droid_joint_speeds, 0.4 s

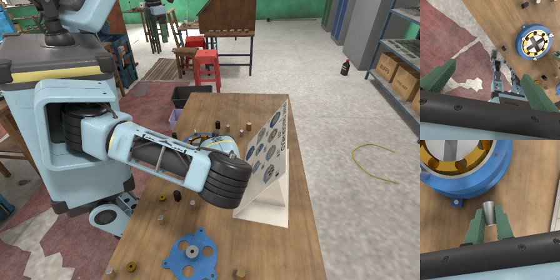R joints 80 54 -110 116 -121 35 6, 371 -162 55, 20 45 -87, 92 -40 1, 19. L joints -12 143 37 104 138 -82 38, 382 265 481, 0 0 -100, 0 -100 0, 110. Torso joints 515. Base. Camera 39 -788 745, 36 70 -62, 86 -50 -6

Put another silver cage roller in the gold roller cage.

[0.28, -0.66, -0.16, 0.16, 0.20, 1.21, 0.28, 1.00, -0.01, 0.00, 0.00, 0.00, 0.00, 0.00, 0.00, 0.00, 0.001, 0.000, 0.000, 0.000]
